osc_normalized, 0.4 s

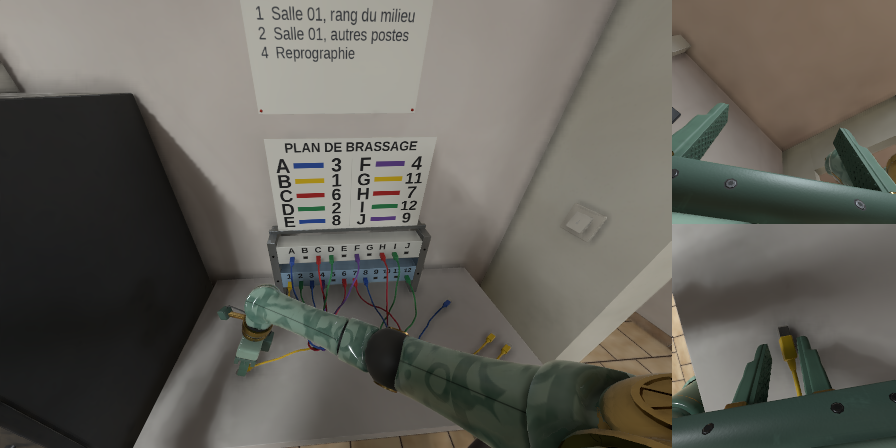R 494 48 857, -1 39 -92, 91 -38 -17, 28. L 219 349 1301, 0 -14 99, -90 -44 -6, 110. Base. Head -25 32. Camera 125 -38 1467, 77 -36 -53, -42 -91 0

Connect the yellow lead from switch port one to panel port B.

[0.023, 0.034, -0.043, -0.031, 0.201, 0.017, 0.49, 0.000, 0.000, 0.000, 0.000, 0.000, 0.000, -1.00, 0.000, 0.000, 0.000, 0.000, 0.000]
